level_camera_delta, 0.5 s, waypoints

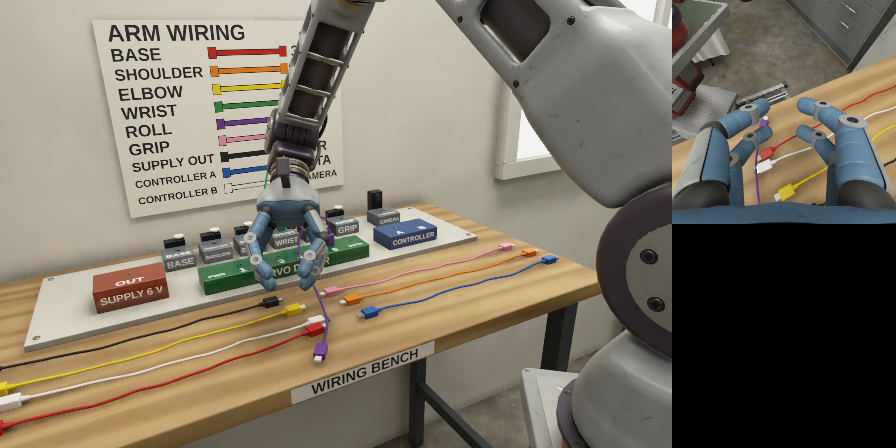R -76 266 551, 0 62 -78, -100 -3 -3, 29, tips 18 -23 146, 18 23 147, -18 23 147, -18 -23 147. Camera 376, -1 34 94, 100 4 0

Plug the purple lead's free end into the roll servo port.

R494533475483505497501t500499500i500499500m500500500r500501500
